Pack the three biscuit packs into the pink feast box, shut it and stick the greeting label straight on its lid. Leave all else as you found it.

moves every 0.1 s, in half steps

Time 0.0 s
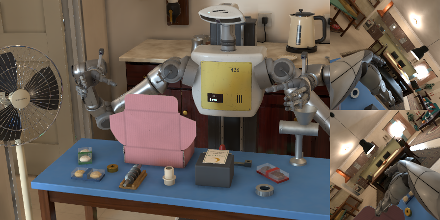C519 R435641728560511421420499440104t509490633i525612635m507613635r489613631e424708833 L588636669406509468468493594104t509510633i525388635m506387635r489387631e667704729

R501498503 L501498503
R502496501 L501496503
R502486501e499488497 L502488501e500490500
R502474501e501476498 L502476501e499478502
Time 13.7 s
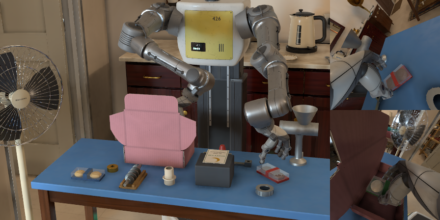C519 R498686717490594468404499528048t513518634i525582636m506583635r489583631e465605770 L586696675485597522416499446070t512492634i525406635m506406635r489405631e590623732

Rt500510499
Rt500510499
R499514502t500510499
R498540499498500499500t500510499
R499564497t500510499
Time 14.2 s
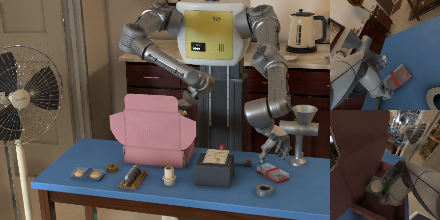C519 R498690717490594467404499528048t513518634i525582636m506583635r489583631e466607770 L586695675485597522416499446070t512492634i525406635m506406635r489405631e590623732

R498578499t500510499
R500572500t500510499
R499554502t500510499
R498532504t500505499i500497499m500499499r500499500
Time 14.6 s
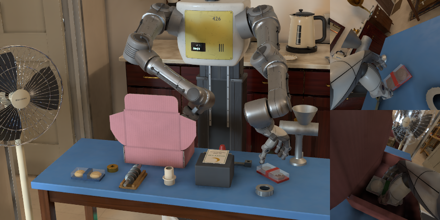C519 R498705716490594467404499528048t513518634i525582636m506583635r489583631e470617770 L586696675485597522416499446070t512492634i525406635m506406635r489405631e590623732

Rt500500499i500499500m500499500r500499500
Rt500499500i500501500m500501500r500501500
R499498502
Rt500500501i500502500m500502500r500502500
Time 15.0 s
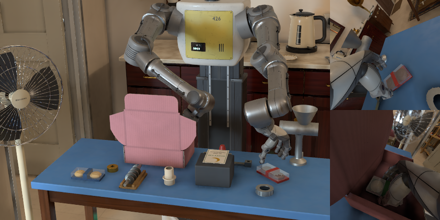C519 R498707716490594467404500528051t513516634i525583636m506584635r489583631e470618770 L586695675485597522416499446070t512492634i525406635m506406635r489405631e590623732

Rt500499500m500502500r500502500
Rt499496500i500505500m500505500r500505500
Rm500504500
Rt500498500
hold
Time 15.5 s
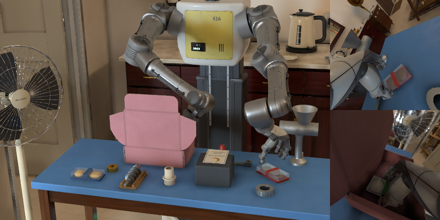C519 R498707716490594467404500528059t512513634i525588636m507588635r489588631e470618770 L586696675485597522416499446070t512492634i525406635m506406635r489405631e590623732

Rt500501500
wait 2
R500472504 L499508515495500496500
R501444507 L496522522490500493500
R500420509 L495534524488500492500
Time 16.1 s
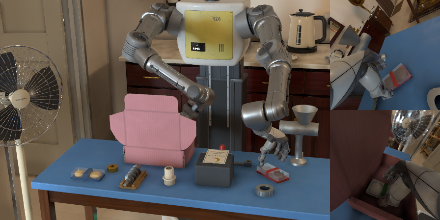C519 R498700717490594467404500528058t512513634i525588636m507588635r489588631e469614770 L586699677489598518416500446070t512492634i525406635m506406635r489405631e595620730

R491410514501500498500t500498500i500502500m500502500r500502500 L494540522491500496500
R464418520505492498500t499495500i500505500m500505500r500506500 L495540515495500497500
R434436526509482500500i500505500m500505500 L495528511t500498500i500502500m500502500r500502500
R410458535513474502500 L497514507t501495500i500506500m500505500r500505500
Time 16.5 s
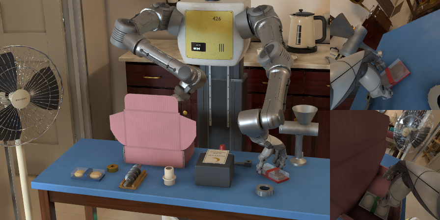C519 R489684721493595470402499519067t512509634i525593636m507593635r489594631e458602773 L585707678491599515416500446068t512492634i525407635m506407635r489406631e596622731

R400470539514470502500 L499502506t501492500i500509500m500508500r500509500
R397476540514470502500 Lt502490500i500511500m500510500r500510500
R396476537514470502500 Lt502489500i500511500m500511500r500511500
R396478537515470501500 Lt501491500i500505500m500505500r500505500
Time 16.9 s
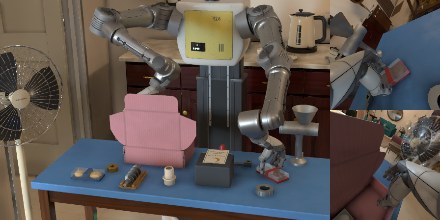C519 R468680729498598479400497496068t512509634i525593636m507594635r489594631e437591783 L585707678491599514416500446049t513483634i525418635m506418636r489418631e596623731

R395480534515468501500 Lt500501500i501500500m500500499r500505500
R392482526515466501500 Lt500496499i500501499m500500499r500501500
R392486517513466502500 Lt500491498i500504499m500502499
R395492508511464501500 Lt500490499i499505500r500502500
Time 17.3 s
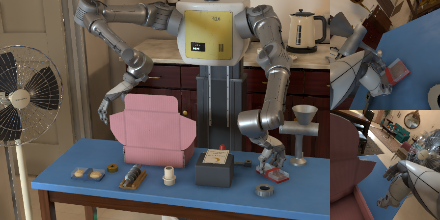C519 R446677733502599489404498472068t512509634i525593636m507594635r489594631e420584800 L585707678491599514416500446048t513482634i525418635m506418635r489418632e596623731

R399496494509464500500 Lt500490499i499506500m500504500
R404504479507464499500 Lt500491499i499507499r500503499
R412510462505464498500 Lt500491499m500504500r500503499
R425520444504462497500 Lt500490499i500506499
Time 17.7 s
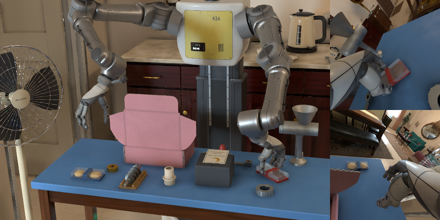C519 R426678728505600496415502447068t512509634i525593636m507594635r489594631e411584812 L585707679491599514416500446046t513482634i525420635m506419635r489420631e596623731

R438522435501464498500 Lt500490499
R464516454498478499500 Lt500490499
R491504482498492499500 Lt500490499
Lt500490499
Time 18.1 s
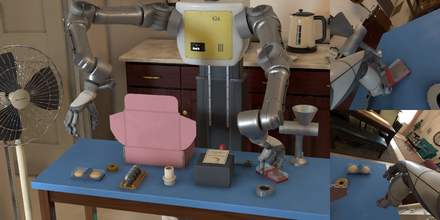C519 R419682720507600497423503436068t512509634i525593636m507594635r489594631e410588812 L585707678491599514416500446046t513482634i525420635m506420635r489420631e596623731

R504496502 Lt500490498
Lt500490498
Lt500490499
Lt500490499
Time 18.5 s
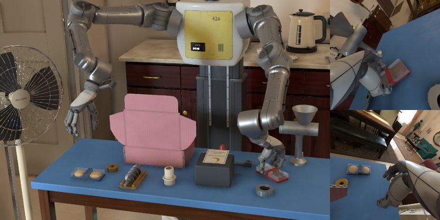C519 R419681720507600497423503436068t512509634i525593636m507594635r489594631e410588812 L585707678491599514416500446046t513482634i525420635m506420635r489420631e596623731

R504500502 L503496508t500490499m500503499
R508500502 L504494511t500490499
Lt500490499
Lt500490499r500501500
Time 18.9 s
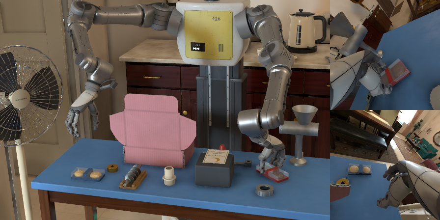C519 R420682720507600497423503436068t512509634i525593636m507594635r489594631e410588811 L585707679491599514416500446046t513482634i525420635m506420635r489420631e598621731

Lt500490498
Lt500490498
R499500497500498500500 L502492505t499490498
R492510470500484500500 L500470509500498500500t499490499
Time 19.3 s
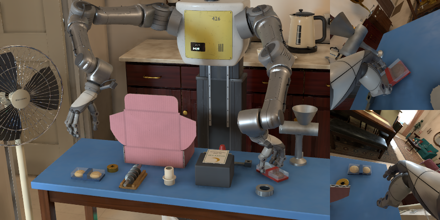C519 R420682719507600497424503435068t512509634i525593636m507594635r489594631e410589811 L585706679491599514416500446046t513482634i525420635m506420635r489420631e598621731

R485522442501470503500 L495446515500494500500t499490499
R486528427502464505500 L480440533502482501500t499490499
R496528425501462507500 L465446550505470503500t499490499
R506528426501462507500 L457454562507462503500t499490499
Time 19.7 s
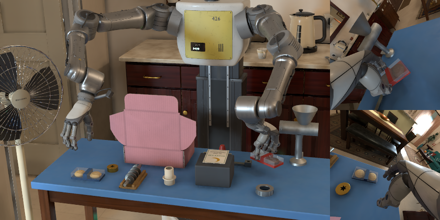C519 R418688704504600501444503417068t512509634i525593636m507594635r489594631e415597804 L580695686488598514425500434046t513482634i525420635m506420635r489420631e605611729

R512528428498462508500 L458460564507460503500t499490499
R520528430498464508500 L457466564507460503500t499490499e522486500
R522526435498466508500 L456468561507460503500t499490498
R520522448498472508500 L453470557508460506500t499490498
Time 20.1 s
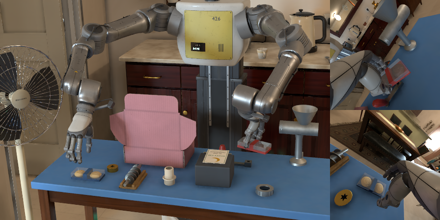C519 R421694689498600502466502406068t512509634i525593636m507594635r489594631e423610794 L570688699482598513447502415046t513482634i525420635m506420635r489420631e613606730

R516514466499482506500 L452472555508462506500t499490498
R510506485498490504500 L451474552508462506500t499490499
L450476549508460506500t499490499
R501498503 L448480549510460507500t499490499
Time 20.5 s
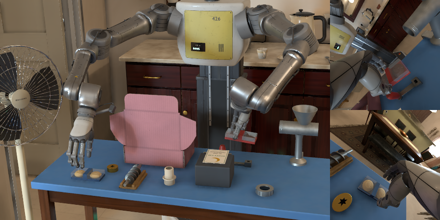C519 R423696686496600502472501404068t512509634i525593636m507594635r489594631e428615791 L560684707476596512468504405046t513482634i525420635m506420635r489420631e619605731

L449480547511462505500t499490499
L449482542508462506500t499490499
L450482540508460506500t499490499
L450482540510460507500t499490499
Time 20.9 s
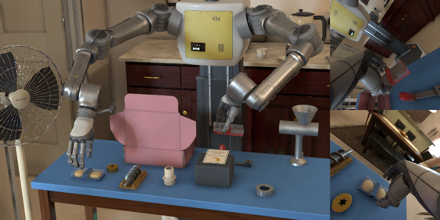C519 R423696685496600502472500404068t512509634i525593636m507594635r489594631e428615791 L548680717469595509499510400046t513482634i525420635m506420635r489420631e625606732

L448484540510460507500t499490499
L448484540508462506500t499490499
L448486540508462506500t499490498
L446486534506460505500t499490498e512506503
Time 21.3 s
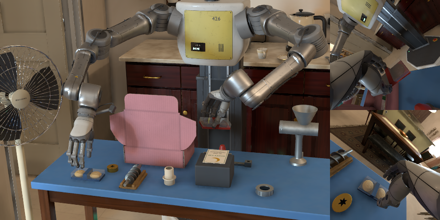C519 R423696686496600502472500404068t512509634i525593636m507594635r489594631e428615791 L537677724464593505526515405046t513482634i525420635m506420635r489420631e629607733

L443488531506460505500t498490498e507504503
L440490529505460503500t498490499e496506498
L436494527505460503500t498490499e492510498
L433498524504460500500t498490499e483508494
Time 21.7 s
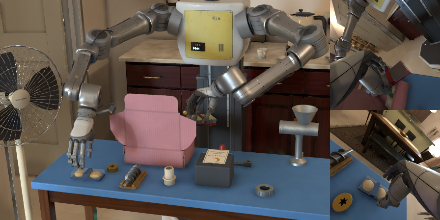C519 R423696685496600502472500404068t512509634i525593636m507594635r489594631e428615791 L524676729463593498551519416046t513482634i525420635m506420635r489420631e630607733

L432498518503462499500t498490499e470498493
L429504515504462495500t498490499
L423502508503460495500t498490499
L420514504502460492500t498490499
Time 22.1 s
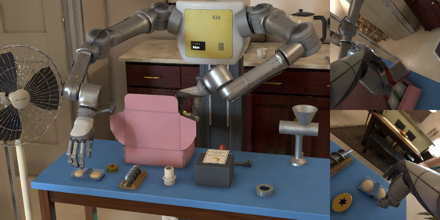C519 R423696686496600502472500404068t512509634i525593636m507594635r489594631e428614791 L509677731469595491573518434046t513482634i525420635m506420635r489420631e622605731

L417512498501462489500t498490498
L415516493500464487500t498490498
L413518488501464485500t498490498
L413522483499466484500t498490499
